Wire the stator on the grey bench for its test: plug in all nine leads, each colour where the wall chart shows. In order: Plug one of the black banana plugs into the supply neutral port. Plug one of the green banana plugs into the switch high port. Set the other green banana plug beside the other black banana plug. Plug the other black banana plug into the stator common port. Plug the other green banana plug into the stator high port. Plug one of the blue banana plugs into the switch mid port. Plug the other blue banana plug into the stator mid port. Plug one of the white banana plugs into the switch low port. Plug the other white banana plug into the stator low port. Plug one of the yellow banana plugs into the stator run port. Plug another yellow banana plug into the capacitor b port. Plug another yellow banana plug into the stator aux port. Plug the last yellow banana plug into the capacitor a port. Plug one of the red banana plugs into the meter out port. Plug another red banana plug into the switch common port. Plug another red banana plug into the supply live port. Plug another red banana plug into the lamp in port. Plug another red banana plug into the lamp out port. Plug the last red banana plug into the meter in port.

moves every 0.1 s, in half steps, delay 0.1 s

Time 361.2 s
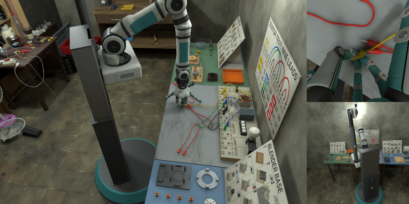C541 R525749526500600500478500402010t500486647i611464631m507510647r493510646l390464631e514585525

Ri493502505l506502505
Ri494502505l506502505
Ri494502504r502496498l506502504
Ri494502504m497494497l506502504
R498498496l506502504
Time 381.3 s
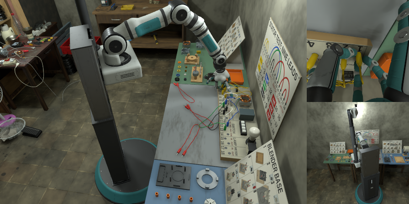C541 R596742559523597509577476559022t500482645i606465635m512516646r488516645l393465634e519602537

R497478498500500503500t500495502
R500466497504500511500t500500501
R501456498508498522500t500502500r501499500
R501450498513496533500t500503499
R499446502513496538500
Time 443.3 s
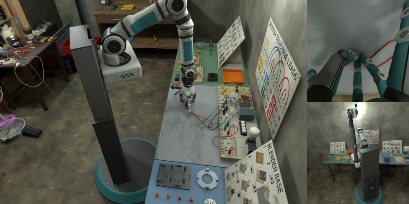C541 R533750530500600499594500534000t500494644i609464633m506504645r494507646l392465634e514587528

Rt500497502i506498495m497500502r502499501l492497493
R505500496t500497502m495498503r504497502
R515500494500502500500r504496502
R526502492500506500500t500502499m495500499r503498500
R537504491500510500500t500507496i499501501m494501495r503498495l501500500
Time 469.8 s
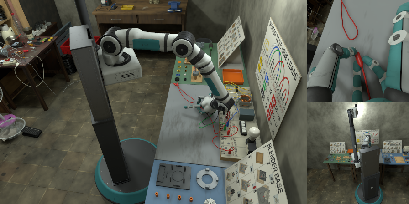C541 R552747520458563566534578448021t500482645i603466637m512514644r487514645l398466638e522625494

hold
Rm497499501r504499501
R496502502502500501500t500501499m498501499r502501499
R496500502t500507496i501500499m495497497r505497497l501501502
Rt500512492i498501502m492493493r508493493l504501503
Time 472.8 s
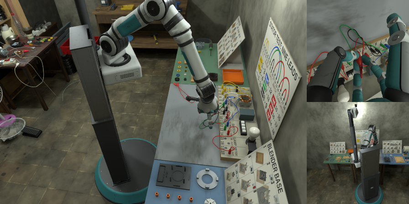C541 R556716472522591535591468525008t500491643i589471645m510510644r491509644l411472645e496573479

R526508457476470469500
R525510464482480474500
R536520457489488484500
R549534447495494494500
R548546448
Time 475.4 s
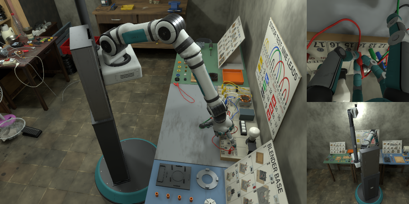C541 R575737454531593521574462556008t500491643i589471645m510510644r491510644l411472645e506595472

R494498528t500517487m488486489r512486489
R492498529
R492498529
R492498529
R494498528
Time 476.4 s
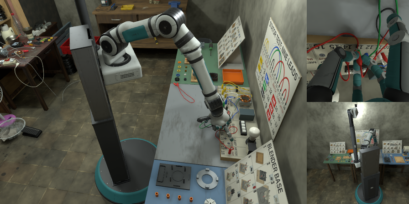C541 R573735461531593521574462556008t500491642i589471645m510510644r490509644l411472645e506591476

R508492441
R508496448
R503496470
hold
hold
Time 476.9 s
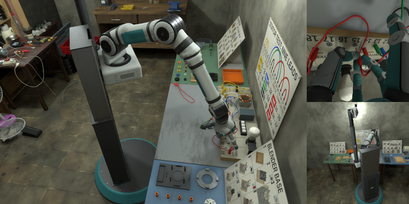C541 R575734449531593522574462556008t500491642i589471645m510510644r490509644l411472645e504595470

hold
hold
hold
R499506502500502500500t500521484m485483485r515484485
R499512502t500521483r515483485
R499512502m484483484
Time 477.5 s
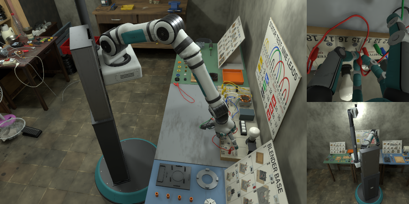C541 R576734449531593521574462555008t500492642i589471645m510509644r491509644l411472645e505595470

R499508502t500521483r515483484
R497508500
R497508500
R497508500
R499508502
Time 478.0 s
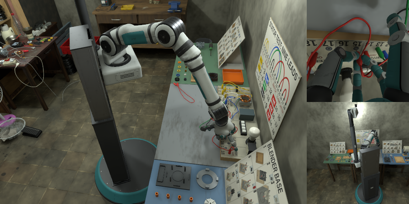C541 R575738449531593521574462555007t500492642i589471645m510509644r491509644l411472645e505598470

hold
hold
hold
R499506502
R497510500
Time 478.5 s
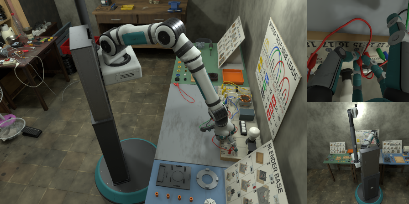C541 R576739449531593521574462555007t500492642i589471645m510510644r490509644l411472645e506599470

R496514502
R494514501
R493516499
R492518501
R497518500t500518486m484482484r516482484
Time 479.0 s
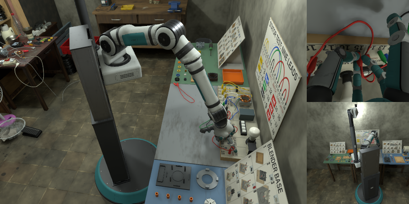C541 R575741448532592521574462555007t500493641i589471645m510510644r490509644l411472645e506600469

R500520500
R497522498
R494524498
R496524499
R497522500
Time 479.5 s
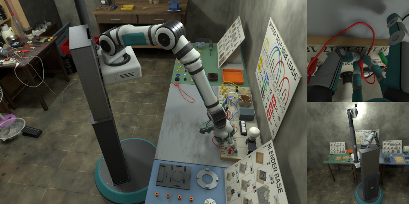C541 R575742448533593519574463556007t500494640i589471645m510510644r490510644l409474645e506601469

R497522500
hold
hold
R499510502t500509493m491490493r509491493l501498500
R499500502t500499500m500499500r500499500l500499500
R500498500m500501500r500501500l500501500
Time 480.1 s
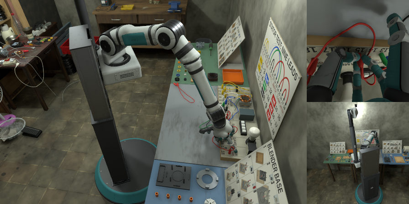C541 R575742448533593518574463556007t500494640i589471645m510510644r490510644l409474644e506601469

Rl500501500
R498498499t500500499m500501499r500501499
R497494500
R497486500t500497499m501502499r499502499l501499500
R499476502503498502500t500497500r498502500
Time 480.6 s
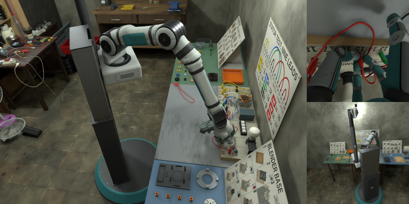C541 R575741448532593520574463555012t500492641i589471645m513512645r488512644l409475644e506600469

R500464503502498514500m500502499r499502500
R500458503502496527500t500497502i504499498m500502501l496498498
R499450504507498536500t500493504i513496492m500503502r500503502l490495495
R496446505510500543500t500491505i513496492m500503502r500503502l484492490
R494442508504496546500t500492504i513496492m500503502r500504502
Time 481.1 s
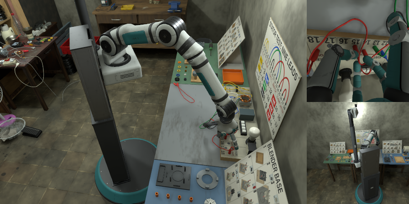C541 R575732449515596524579474556019t500487642i593470644m513515645r487514644l406472643e507598472

R492440514500492546500t500495502i512496491m500502501l489495492
R491438515499494530500t500497501i510497492l492497494
R488442519499498512500t500500501i507498494m499499500r501499500l493497494
R483464532496498502500t500504500m497496500r502497500
R477490553494498501500t500504500
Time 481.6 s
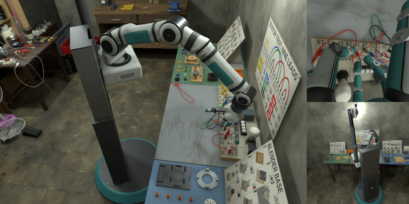C541 R573716452484595525582498558027t500479646i609465633m513518646r487517646l389464631e509597476

R474504573493500499500t500505500m497496500r503496500
R469508585492502497500t500502499m498498499r501498499
R461508599492502497500t500512493i498500502m493491494r507491494l504501503
R457508611492502497500t500501500i500499500m499499500r501499500l500501500
R456508615492502497500t500506497i499500501m496495497r504495497l502501502
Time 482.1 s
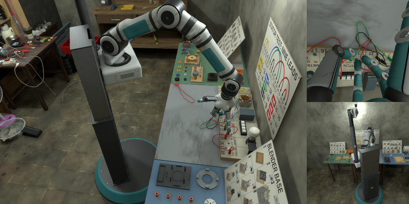C541 R565717472486597519582501558014t500486645i613464629m509512645r491512645l388463630e507583487

R456508615491502495500t500510494i497501503m493491494r506492494l504501503
R456508615491502495500t500496503i501500499m502502502r498502502l499499499
R456508615492502497500t500498502i500500499m500501501r500501501l499499499
R456510615494504495500t500498502i496501503m499501500r501501501l504501504
R457510614494504495500t500496502i503499497m502504502r499503502l498499498
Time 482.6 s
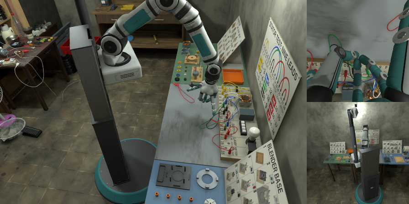C541 R554720504490599510583503556007t500489644i611464631m507509645r492509644l389464631e505572506

R456508612495504494500i504499496m502504502
R456508612495504494500i508498493
R454510614496504495500i504499496l496499496
R457512614496504495500i504499496l496499496
R458520606496504495500i501499498
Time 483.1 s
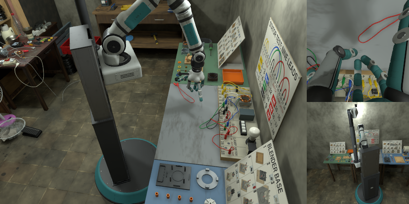C541 R543723535496600504585501552014t500485646i611464631m509512646r491512646l391464633e502568526

R462530597496504495500
R469544575497504498500
R479556552497504498500
R487554533
R491542521i500500501
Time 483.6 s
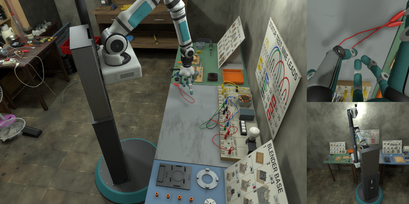C541 R534733559500600499587501549014t500485646i612463629m509512646r491512646l391464632e502575545

R494522508
R499506502
hold
hold
hold
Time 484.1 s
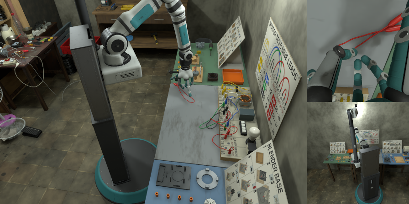C541 R533740562500600500587500549014t500485646i612463630m509512646r491512646l391464632e504580549

hold
R498498496
R499498494
hold
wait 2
R497518498500512500500
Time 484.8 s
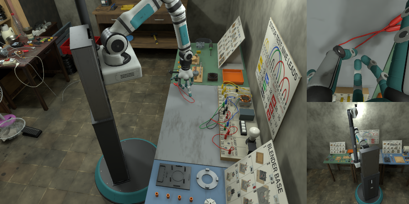C541 R533740562500600500587500549014t500485646i612463630m509512646r491512646l391464632e504580548

R495536496500524500500
R497538498500518500500
R498530499
R497522498
R500514497
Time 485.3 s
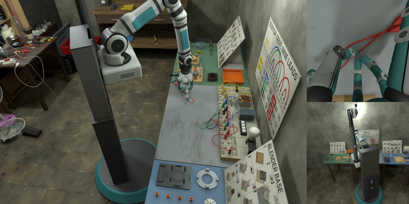C541 R532748562500600499592500538014t500485646i612463630m509512646r491512646l391464632e508586550

R501508498
R498504499t500501500m499499500r501499500l497499497
R497502498t500504500m497496500r503497500
hold
Rt500504500r503496500
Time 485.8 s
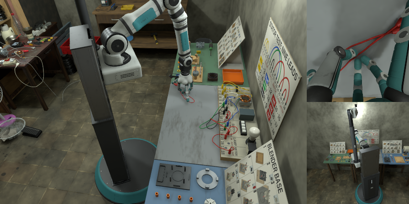C541 R533750562500600500592500538010t500487646i612463630m508511646r492511646l391464632e509588551

Rt500505500m497496500r503496500
Rm497496500r503496500
R495502496t500505500m496496500r504495501
Rt500505500m495494501r505494501
Rt500505500m495494501r505494500
